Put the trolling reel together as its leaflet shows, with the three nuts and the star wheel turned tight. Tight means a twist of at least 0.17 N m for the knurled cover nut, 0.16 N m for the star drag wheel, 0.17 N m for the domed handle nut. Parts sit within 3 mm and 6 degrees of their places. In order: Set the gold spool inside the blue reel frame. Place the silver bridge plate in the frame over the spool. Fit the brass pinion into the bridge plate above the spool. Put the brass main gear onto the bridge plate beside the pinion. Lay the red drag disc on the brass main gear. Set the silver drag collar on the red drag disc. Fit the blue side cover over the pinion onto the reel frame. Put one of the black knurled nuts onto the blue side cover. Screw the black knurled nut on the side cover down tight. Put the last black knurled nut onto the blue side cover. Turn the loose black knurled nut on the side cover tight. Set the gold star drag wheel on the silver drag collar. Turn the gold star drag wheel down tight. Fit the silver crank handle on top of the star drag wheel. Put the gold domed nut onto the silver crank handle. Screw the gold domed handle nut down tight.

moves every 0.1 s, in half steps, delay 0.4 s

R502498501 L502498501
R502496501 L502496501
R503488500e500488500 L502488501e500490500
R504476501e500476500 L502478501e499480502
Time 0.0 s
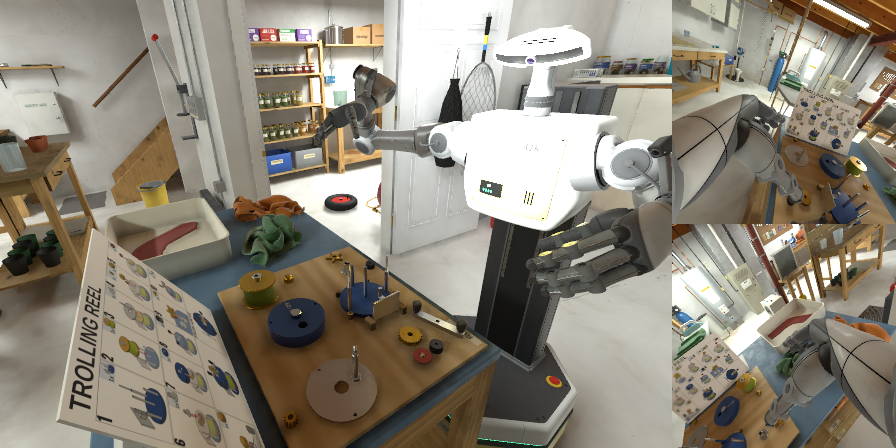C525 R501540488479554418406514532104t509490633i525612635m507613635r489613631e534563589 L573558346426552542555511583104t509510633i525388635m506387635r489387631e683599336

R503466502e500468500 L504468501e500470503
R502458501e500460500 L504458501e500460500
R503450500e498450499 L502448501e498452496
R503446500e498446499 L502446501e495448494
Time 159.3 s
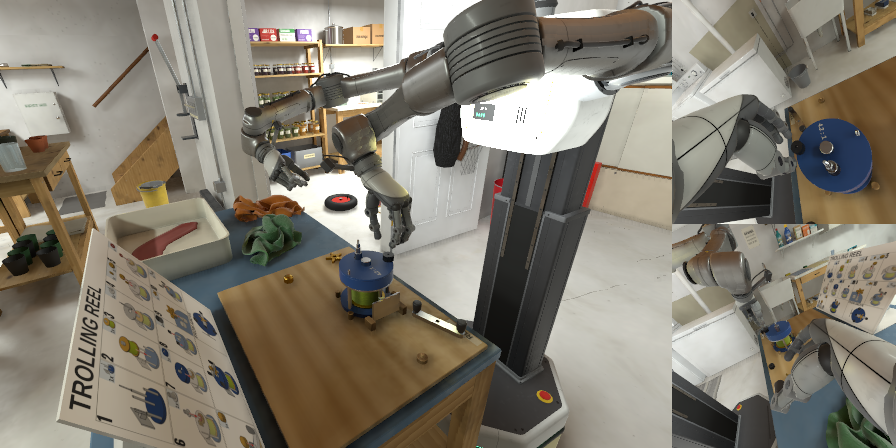C525 R479570475582557495494500400021t515524622i517577624m507547580r489543571e500512554 L527581407500600500426500567032t515474634i526425636m506425636r489457571e553495361

L492512534500466500500
L492514534500466500500
L491514536500466500500
L491514536502466501500
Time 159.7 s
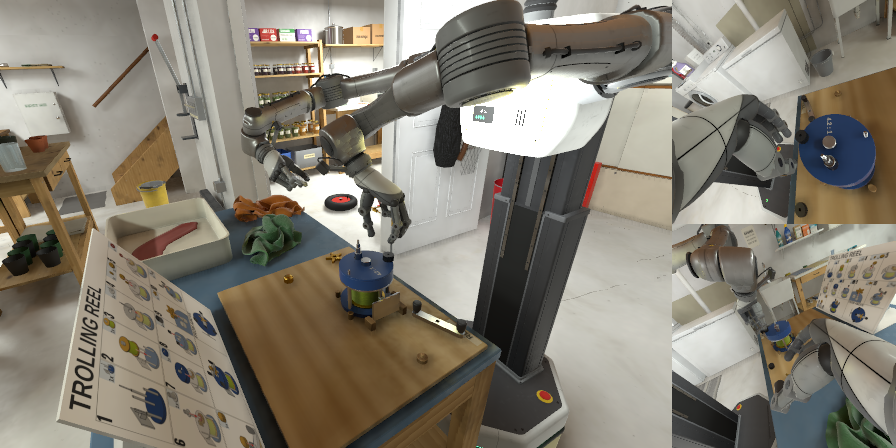C525 R479570475582557495494500400021t515524622i517577624m507547580r489543571e500513555 L525582412500600500411500546035t514475634i526424636m506424635r489457571e551496365

L492512534502466501500
L491512531500466500500e497516516
L492512530500466500500e497514514
L493514528501466503500e497516512
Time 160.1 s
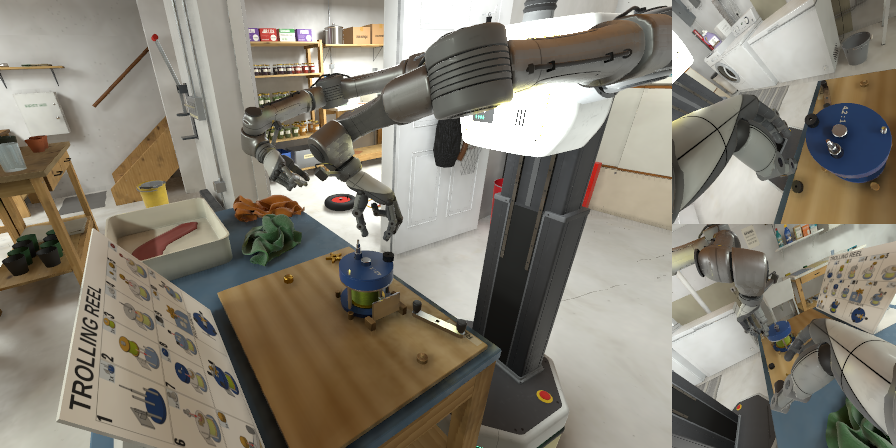C525 R479570475582557495494500400021t515524622i517577624m507547580r489543571e500513555 L523585420501600499402501522035t514475634i526424636m506424635r489457571e549501369

L496514522501466503500
L497512519502466501500
L497512516502470501500
L497518516502476501500
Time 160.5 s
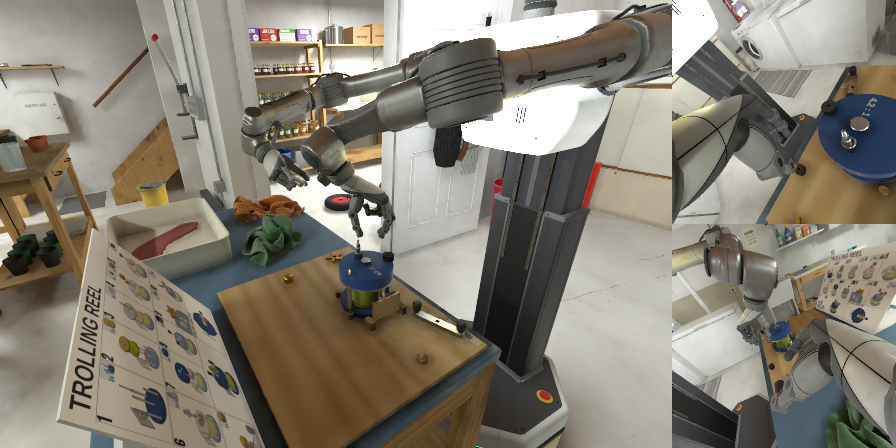C525 R479570475582557495494500400021t515524622i517577624m507547580r489543571e500512554 L520589427501600499400501495035t514475634i526424636m506424635r489457571e548504372

L497530521500486500500
L498548523500494500500e491534536
L497552519
L499540511
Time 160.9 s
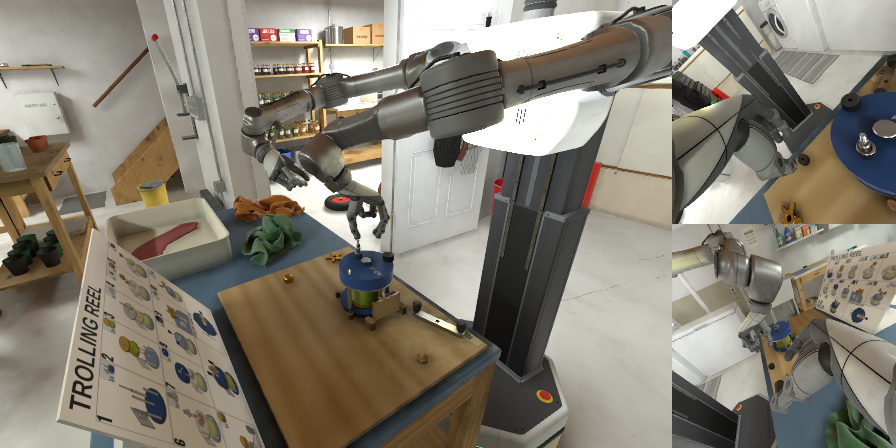C525 R479570475582557495494500400021t515524622i517577624m507547580r489543571e500513554 L519592432500600500404500472035t514475634i526424636m506424635r489457571e549508372

L502526501
hold
L503500499
hold
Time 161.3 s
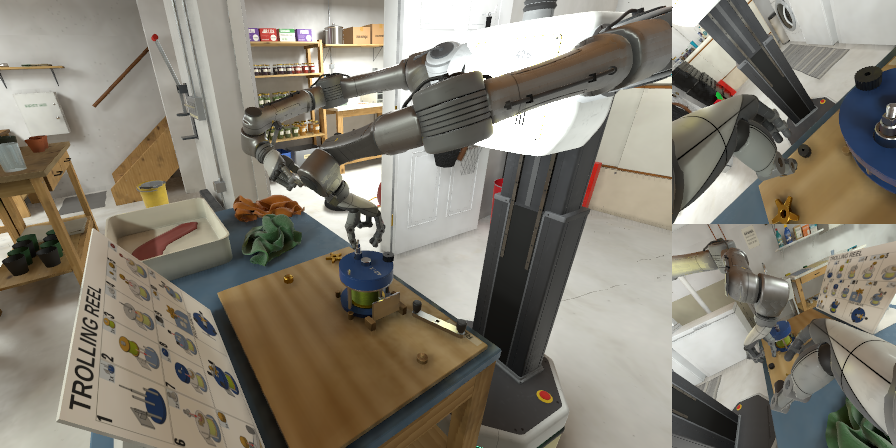C525 R479570475582557495494500400021t515524622i517577624m507547580r489543571e500513554 L518602436501600500406501467035t514475634i526424636m506424635r489457571e548514377

hold
hold
hold
L510510494
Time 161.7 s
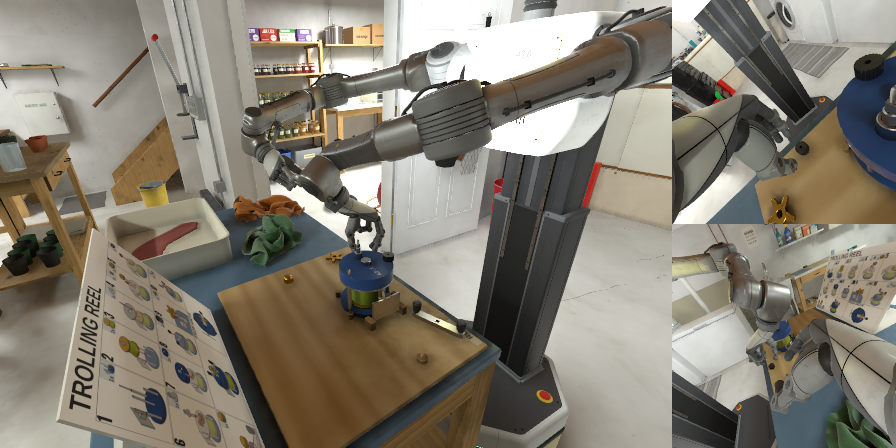C525 R479570475582557495494500400021t515524622i517577624m507547580r489543571e500513554 L518605437501600500406501467035t514475634i526424636m506424635r489457571e548517378

L516524490
L518534491
L517538493499500502500t501497500i500504500m500501500
L512536495t501494500i500507500m500505500e502518510
L508528497t501494500m500508500
